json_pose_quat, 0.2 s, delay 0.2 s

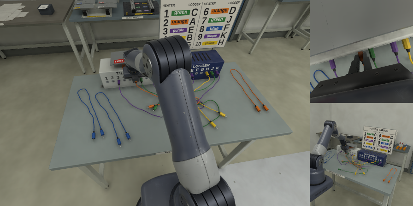R 677 163 65, 39 -1 -92, 0 -100 1, 13. Base. Head -9 50. Camera 17 161 648, 63 -11 -77, -15 -99 1
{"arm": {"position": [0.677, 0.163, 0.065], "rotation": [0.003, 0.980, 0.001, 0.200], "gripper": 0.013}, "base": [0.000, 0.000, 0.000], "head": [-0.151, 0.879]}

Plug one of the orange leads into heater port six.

{"arm": {"rotation": [0.003, 0.980, 0.001, 0.199], "gripper": 0.023}}
